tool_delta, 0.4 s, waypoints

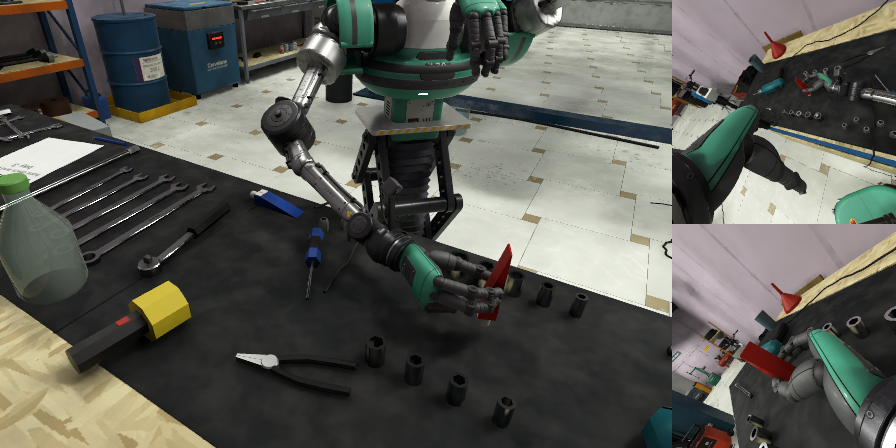R 226 418 500, 97 9 -20, -20 0 -98, 26, tips 15 27 124, 23 68 125, 6 67 125, -10 43 56, -22 42 51. L 232 176 839, 0 100 0, -22 0 98, 96, tips 15 12 123, 21 -106 124, 4 -106 125, -13 -107 122, -28 -104 102. Camera 508, 0 53 85, 100 -1 0

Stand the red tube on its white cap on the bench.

R490501501500500500486t501510498i500497499m500495498r500499500l501500500 L500500500
